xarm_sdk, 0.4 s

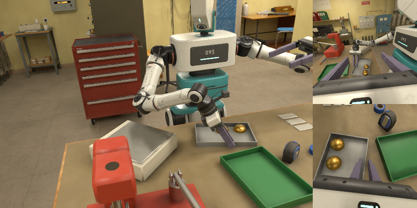R 546 -73 882, 15 49 -86, 96 -29 0, 24. L 441 189 1169, -6 -96 -26, -100 4 6, 128. Camera 1331 -508 1475, -89 16 -42, 21 98 -7
right.set_servo_cartesian([545.9, -72.5, 881.6, -179.7, -30.7, 72.8])
right.set_gripper_position(159)
left.set_servo_cartesian([440.9, 188.7, 1169.2, 167.4, -74.4, -80.3])
left.set_gripper_position(850)

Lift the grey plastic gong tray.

right.set_servo_cartesian([546.6, -71.1, 878.4, -179.8, -30.7, 72.7])
right.set_gripper_position(0)
left.set_servo_cartesian([440.9, 188.9, 1169.1, 167.4, -74.4, -80.3])
